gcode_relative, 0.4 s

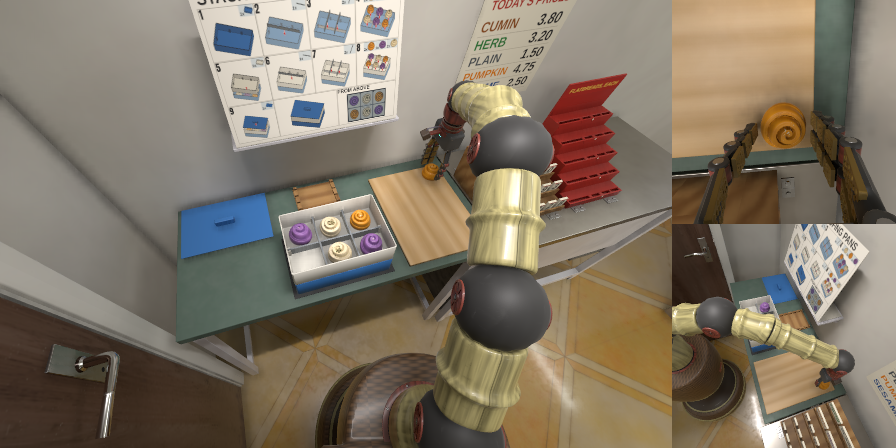R 783 -176 55, 7 1 -100, 96 26 7, 69. Base. Camera 52 187 771, 57 -2 -82, -3 -100 0

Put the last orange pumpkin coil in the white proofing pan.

G91 G1 X-0.1 Y-0.4 Z0.1 A0.0 B0.0 C0.0 S34.6
